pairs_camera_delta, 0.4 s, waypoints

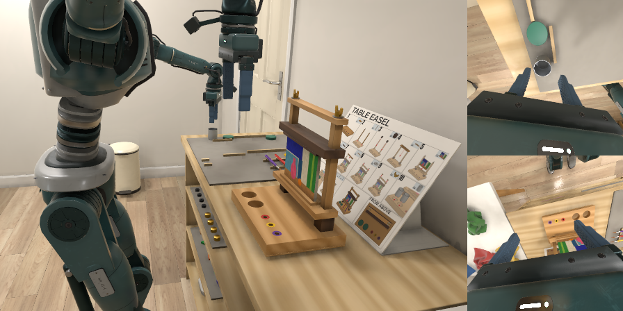R 4 -112 717, -4 94 33, -26 -33 91, 110. L -89 -163 1606, -4 95 32, -16 31 -94, 56. Base. Camera 483, 4 -94 -33

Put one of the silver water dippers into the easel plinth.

R: position x=+0 y=+0 z=+0 | L: position x=-4 y=+12 z=+11 rotation rx=+0.4 ry=-1.8 rz=-0.4 | base forward=+0 left=+0 turn_left=+0.0
